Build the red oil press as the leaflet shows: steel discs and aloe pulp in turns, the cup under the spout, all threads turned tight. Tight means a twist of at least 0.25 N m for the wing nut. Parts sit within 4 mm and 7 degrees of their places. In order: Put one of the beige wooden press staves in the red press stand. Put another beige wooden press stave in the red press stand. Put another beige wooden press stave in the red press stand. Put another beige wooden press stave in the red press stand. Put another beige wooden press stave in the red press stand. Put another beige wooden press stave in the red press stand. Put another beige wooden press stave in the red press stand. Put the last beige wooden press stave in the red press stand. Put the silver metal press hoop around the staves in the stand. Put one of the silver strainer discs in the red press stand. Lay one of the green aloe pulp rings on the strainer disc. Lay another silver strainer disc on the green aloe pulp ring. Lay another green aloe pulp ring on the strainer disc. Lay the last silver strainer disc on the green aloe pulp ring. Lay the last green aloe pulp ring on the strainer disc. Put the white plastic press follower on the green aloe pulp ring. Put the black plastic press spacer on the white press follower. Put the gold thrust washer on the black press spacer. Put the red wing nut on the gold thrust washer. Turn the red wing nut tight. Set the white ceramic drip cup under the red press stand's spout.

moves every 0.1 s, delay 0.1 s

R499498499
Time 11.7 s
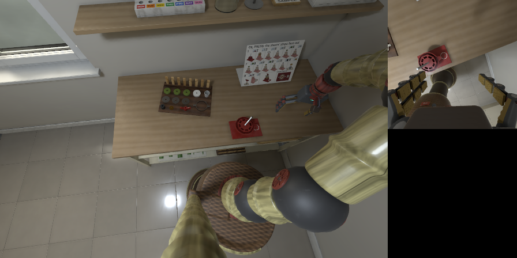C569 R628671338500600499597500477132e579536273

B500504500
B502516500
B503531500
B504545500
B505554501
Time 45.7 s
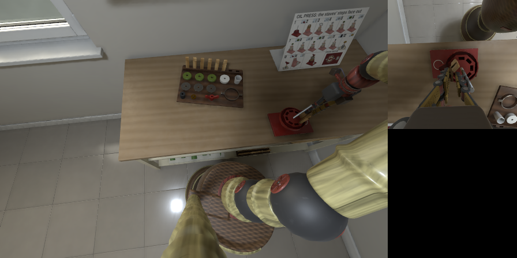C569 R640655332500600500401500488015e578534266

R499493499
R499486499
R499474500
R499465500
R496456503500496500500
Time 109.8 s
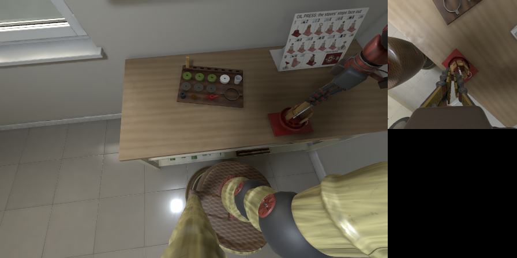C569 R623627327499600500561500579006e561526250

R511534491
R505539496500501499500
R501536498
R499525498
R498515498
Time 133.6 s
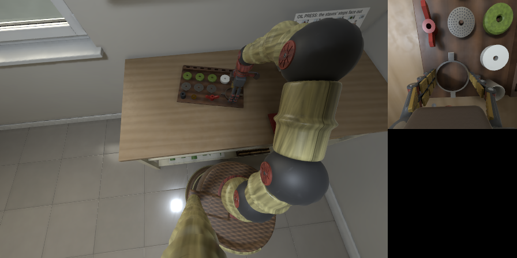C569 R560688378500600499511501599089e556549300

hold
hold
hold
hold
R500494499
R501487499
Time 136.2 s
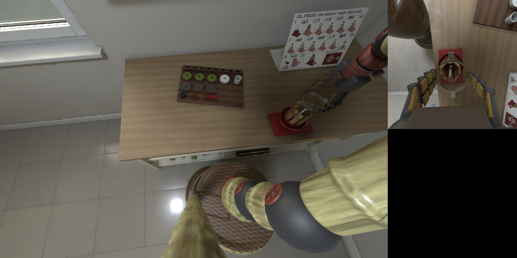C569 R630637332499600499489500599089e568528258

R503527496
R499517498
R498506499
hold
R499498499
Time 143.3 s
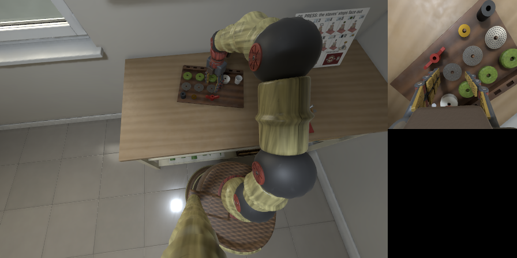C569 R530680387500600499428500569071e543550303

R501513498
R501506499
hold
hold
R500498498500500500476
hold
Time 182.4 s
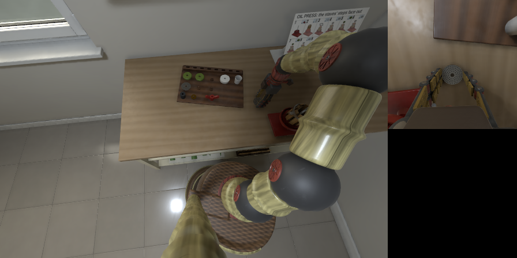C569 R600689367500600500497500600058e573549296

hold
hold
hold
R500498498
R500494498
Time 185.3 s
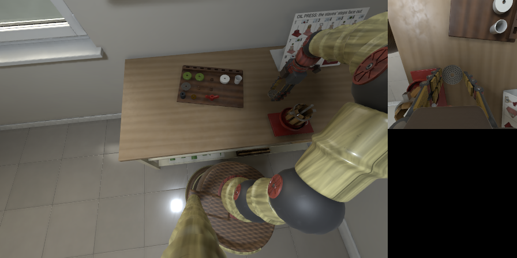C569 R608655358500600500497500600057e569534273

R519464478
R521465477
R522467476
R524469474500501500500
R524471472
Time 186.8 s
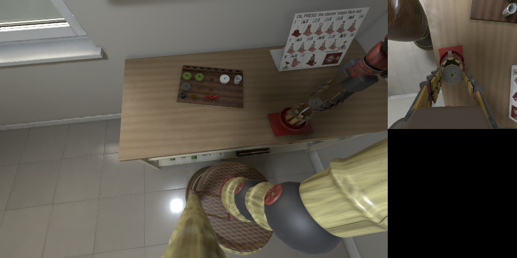C569 R632633331499600499498501600057e569529257

R498498499
hold
hold
hold
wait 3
R499501499
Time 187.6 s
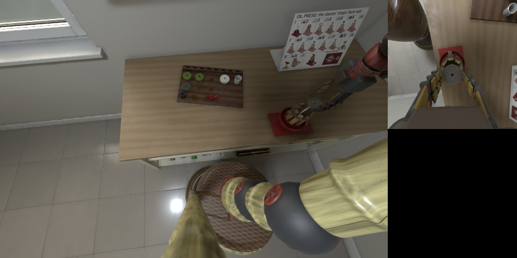C569 R632634331499600500498500600057e569529257

R500503499
R500506499
R500506499
R499506499
R499504499
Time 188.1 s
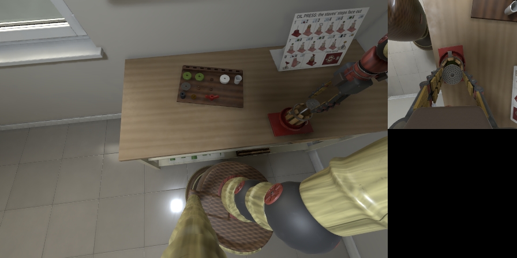C569 R632637331499600500498500600057e569529258

hold
R499499499
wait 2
R499501499
R499504499
R499510499
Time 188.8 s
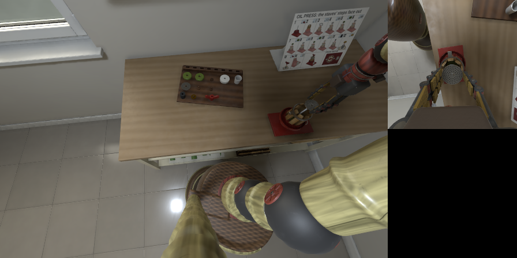C569 R632639331499600500498500600057e570529259

R499514499
R499517499
R499517499
R499512498
R499507499500500500512
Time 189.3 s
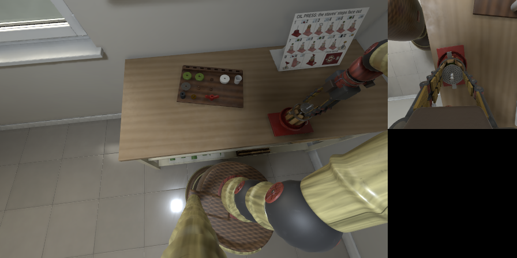C569 R632646331499600499498501600057e572531261

hold
R499500499
hold
hold
hold
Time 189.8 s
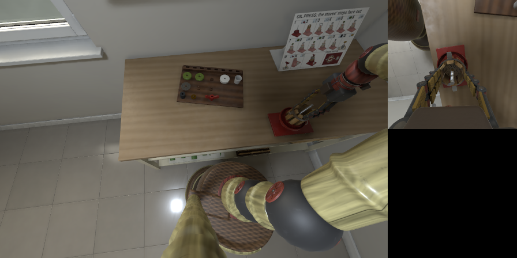C569 R632648331499600499498501600069e572531261

hold
hold
R500493499
R499488499
R494484500
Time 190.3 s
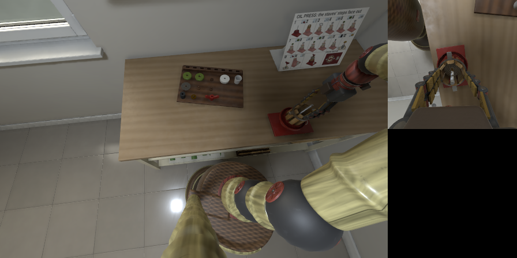C569 R632647331499600499498501600069e572531261

R486485502
R474489505500501499500
R462494507
R450498511500502500500
R443499516
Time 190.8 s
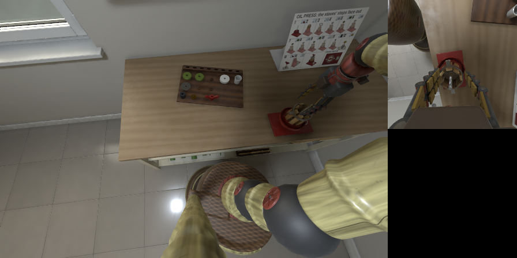C569 R620643334500600499499501600069e564529257

R440502521500502501500
R440505525
R442508528501502501500
R443509530
R445511533501501502500
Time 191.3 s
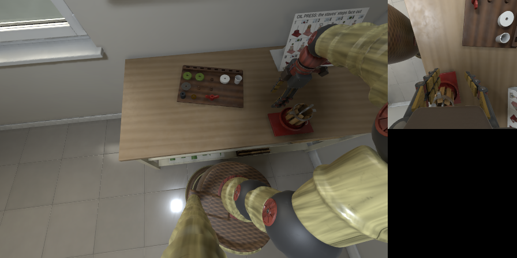C569 R590645346501600499503501600069e559529260

R447513535500501502500
R450515538
R451515539501502501500
R451516539
R451515539
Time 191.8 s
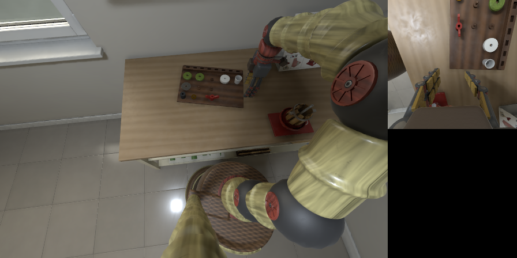C569 R566652363501600498505501600069e556533273

R452516539501501501500
R452516539501502501500
R452516539
R452515540501501502500
R452515540501501502500
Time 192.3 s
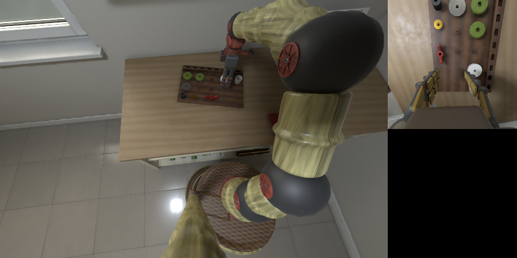C569 R539661385501600498507501600069e546544296

R453516539501502501500
R456515536
R460514533
R469514525502501501500
R479515517
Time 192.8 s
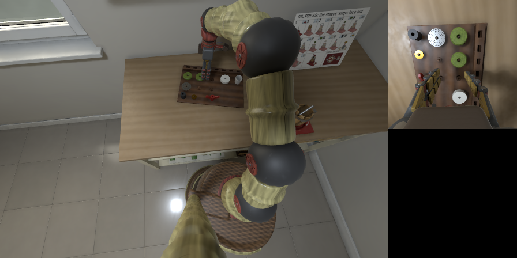C569 R516669403501600498509502600069e536557311

R491513508
R498511503
R501506500
hold
hold
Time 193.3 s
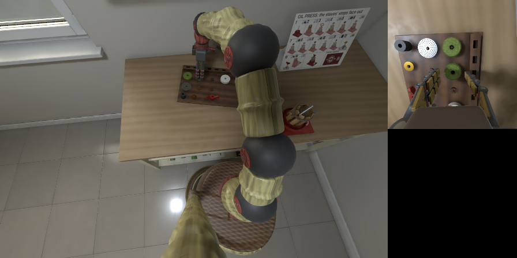C569 R512675407500600500510500599069e534561314

hold
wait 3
R502498498
hold
hold
R501498499
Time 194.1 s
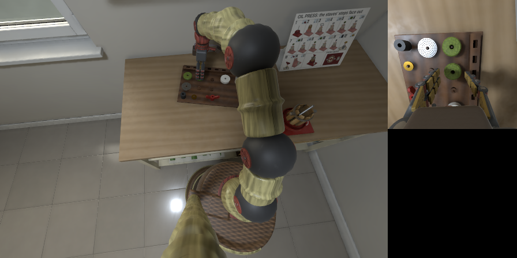C569 R513675407500600500510500599069e534561314

hold
R501500499
R501504499
R501511499
R501517499
R502518499
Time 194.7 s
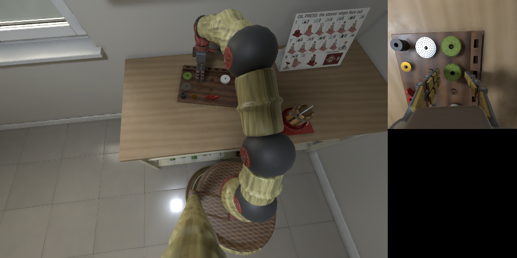C569 R513680407500600500510500599069e534563316

R502514499
R501507499
hold
R501498499
R501498499500500500484
hold
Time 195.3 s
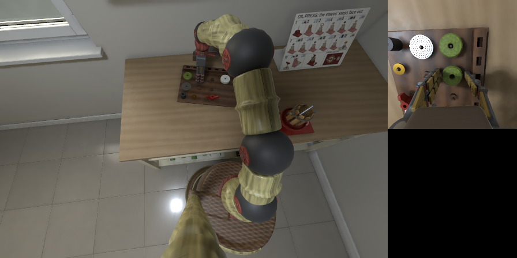C569 R513684407500600500510500599069e534565317

hold
hold
hold
hold
hold
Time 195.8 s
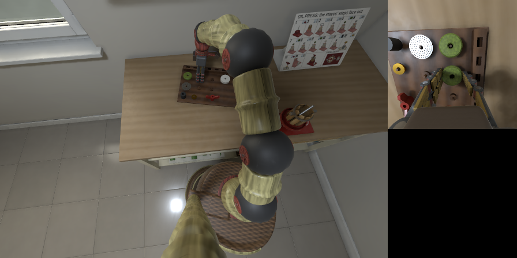C569 R513684408500600500510500599055e534565317

hold
R501493499
R501487498
R506480495
R512477491
R524478485
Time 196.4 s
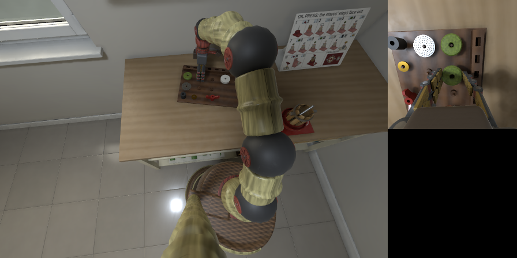C569 R515678406500600500510500599055e536561314

R534480478
R544479471
R550476467
R553475465
R554476464
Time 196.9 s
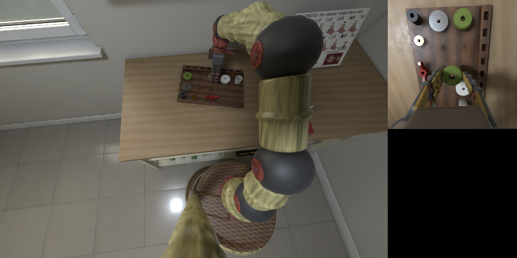C569 R537668392499600500510500599055e546548300

R554475465
R554476465
R554476465
R555476465
R555475465
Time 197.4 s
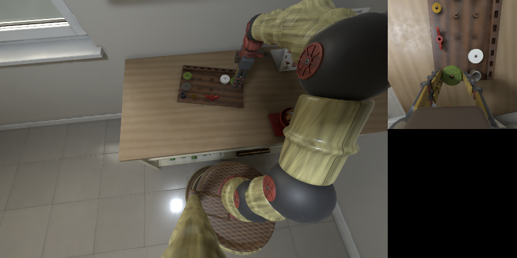C569 R564656375499600500510500599055e556537283

R555475465
R554476464
R554476465
R555476465
R555476465
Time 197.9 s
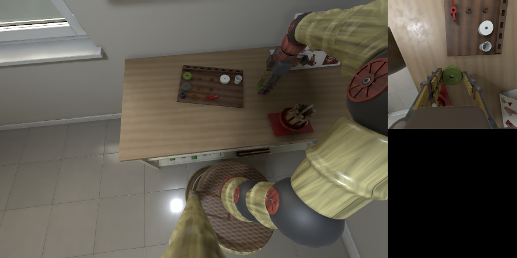C569 R588646359499600500510500599055e561532270

R555475465
R555475465
R554475465
R553477466
R547479470
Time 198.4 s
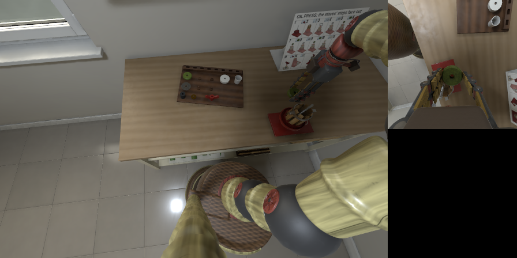C569 R618633340498600500510500599055e565528258

R540483474
R530493480
R520503486
R510509493
R503510497
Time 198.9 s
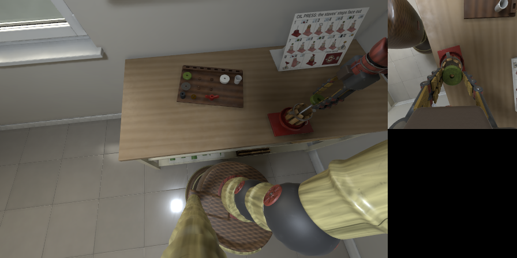C569 R632631332499600500510500599055e568528257

R500506499
hold
hold
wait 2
R498499499
hold
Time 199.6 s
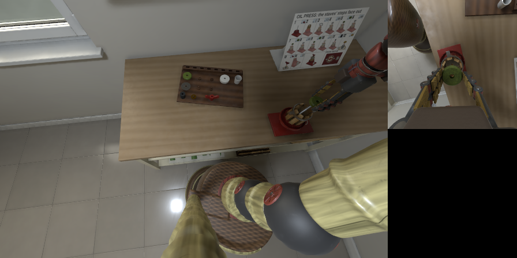C569 R632633331499600499510501599055e569529257

R498499499
hold
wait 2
R499501500
R499504500
R499507499
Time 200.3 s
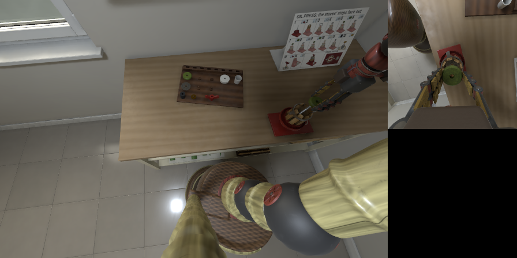C569 R632634331499600499510501599055e569529258

R499507499
R499505499
R499504499
hold
hold
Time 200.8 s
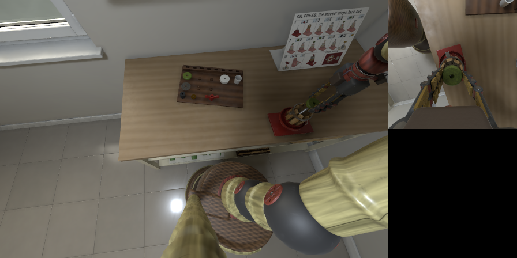C569 R632638331499600499510501599055e569529258

hold
R500503499
R499508499
R499516499
R499520499
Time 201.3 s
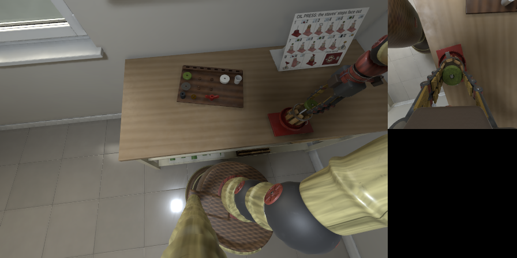C569 R632642332499600499510501599055e571530259

R499519499
R499512499500500500512
R499505499
hold
hold
